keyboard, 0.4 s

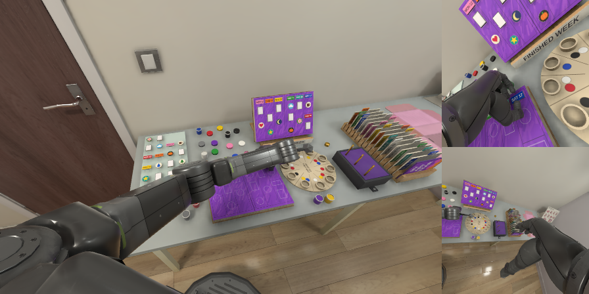R 425 61 153, 0 100 0, 34 0 94, 96, tips 15 -12 123, 21 106 124, 4 106 125, -13 107 122, -28 104 102. L 195 620 483, 0 100 -2, 21 -2 -98, 10, tips 18 -29 107, 17 -65 108, 7 -43 74, -10 -41 66, -21 -39 60. Base. Head 20 46. Camera 643, -1 73 69, 100 1 0

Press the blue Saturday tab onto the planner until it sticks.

L> d3 r3 s17 k4 l1 x1
